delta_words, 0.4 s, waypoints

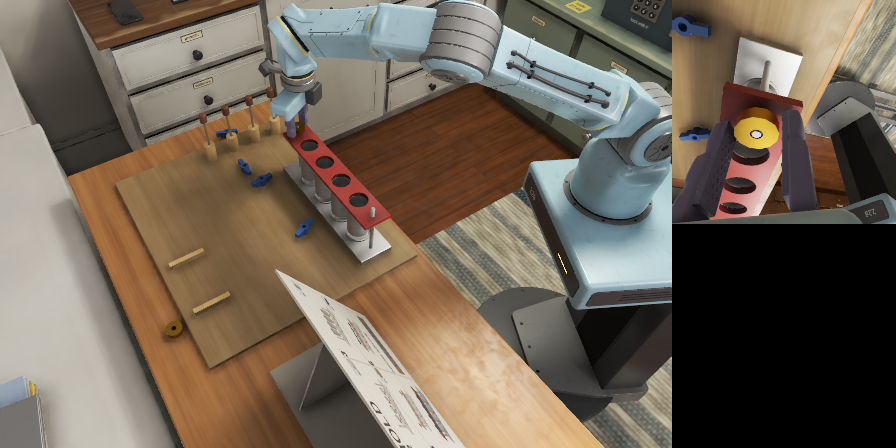R -83 704 878, 0 100 0, 47 0 88, 36. Camera 1703, -1 76 65, 100 2 0

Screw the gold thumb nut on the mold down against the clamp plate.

R left 10 ccw 30
